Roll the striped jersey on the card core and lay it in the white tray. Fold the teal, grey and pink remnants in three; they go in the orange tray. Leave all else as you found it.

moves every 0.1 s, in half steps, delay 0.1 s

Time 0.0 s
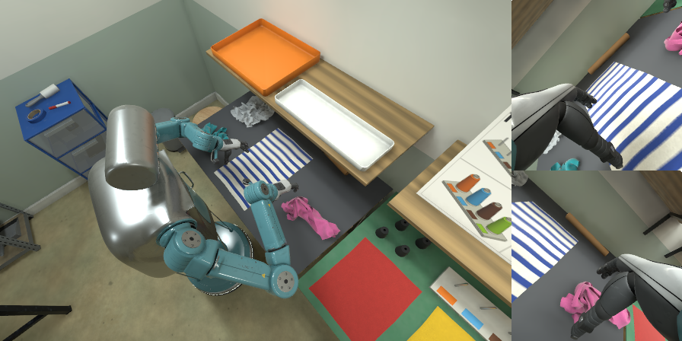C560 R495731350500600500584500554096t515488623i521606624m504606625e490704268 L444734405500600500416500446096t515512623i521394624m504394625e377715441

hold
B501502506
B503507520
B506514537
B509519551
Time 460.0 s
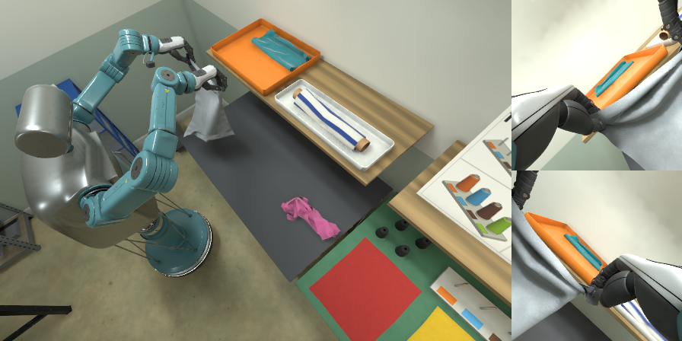C560 R441651419528593524569463562000t513550620i522551624m503553625e418622319 L408650464531593520421536451000t514458625i521447626m504452626e320652477

R386576416e501504434 L384578418
R460530470 L459532472
R553464539 L553464539
R610428579 L610426579
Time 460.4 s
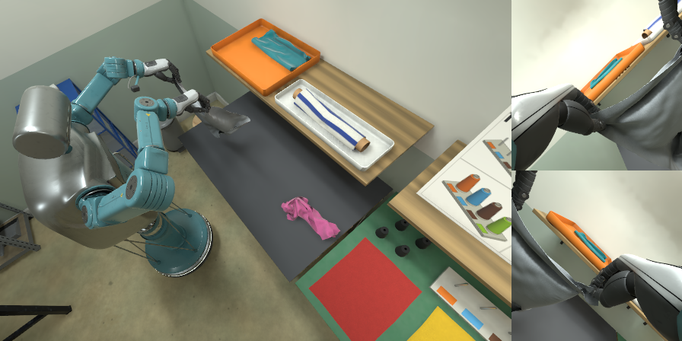C560 R433655413529593525569462562000t513550620i522551624m503553625e418623314 L399655458532593520421538451000t514458625i521447626m504452626e316655479

R610426579e494494574 L610424579
R531476522e495494522 L529476522
R439538456e500498456 L437540455
R388574418e504504426 L388576420
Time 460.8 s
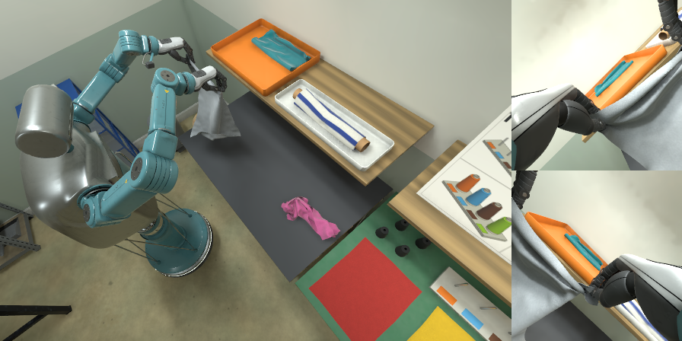C560 R440651418528593524569463562000t513550620i522551624m503553625e418622318 L406651463531593520421537451000t514458625i521447626m504452626e320653477

R395570423e502506442 L395572425
R480518485e500500488 L478518485
R568456549e499496538 L568456548
R614422584e497494570 L616420582
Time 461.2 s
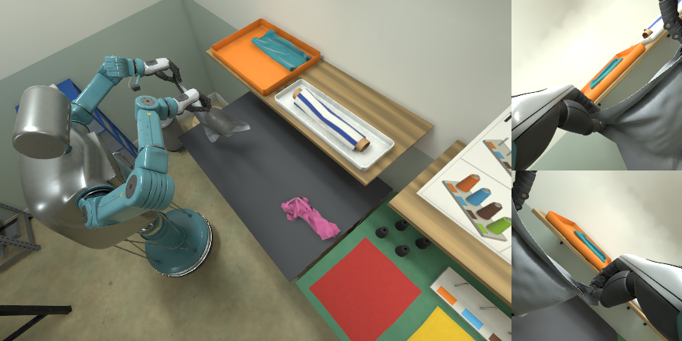C560 R434655414528593525569462562000t513550620i522551624m503553625e418622314 L401654459532593520421537451000t514458625i521447626m504452626e317655479

R600432570e495496568 L597432572
R516488504e499500504 L508488513
R444538448e505504448 L434540463
R442538450 L435540461
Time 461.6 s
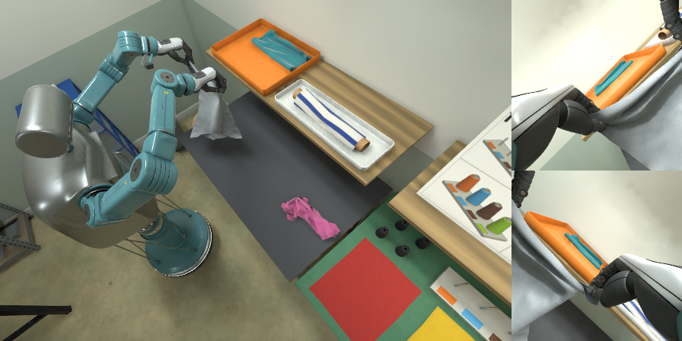C560 R440651417528593524569463562000t513550620i522551624m503553625e418622317 L406651464531593520421537451000t514458625i521447626m504452626e319653477

hold
L500506502
R502502502
hold
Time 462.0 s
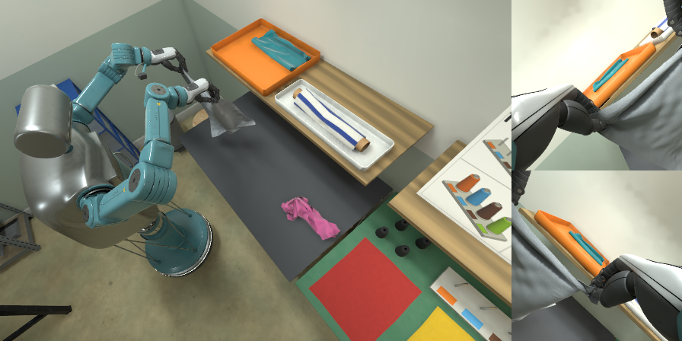C560 R438653415528593525569463562000t513550620i522551624m503553625e418622315 L403653462531593520421537451000t514458625i521447626m504452626e317655479

hold
hold
hold
hold
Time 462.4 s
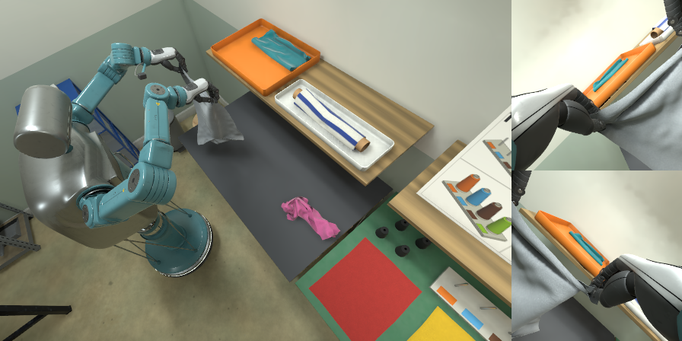C560 R438653415528593525569463562000t513550620i522551624m503553625e418622314 L403653462531593520421537451000t514458625i521447626m504452626e317654479

hold
hold
hold
hold
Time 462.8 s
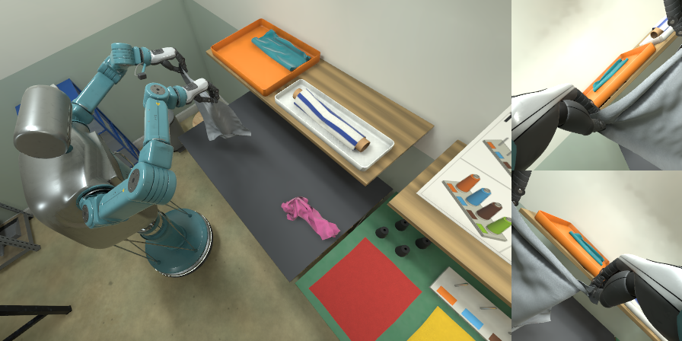C560 R438653415528593525569463562000t513550620i522551624m503553625e418622314 L402653462531593520421537451000t514458625i521447626m504452626e317654479

hold
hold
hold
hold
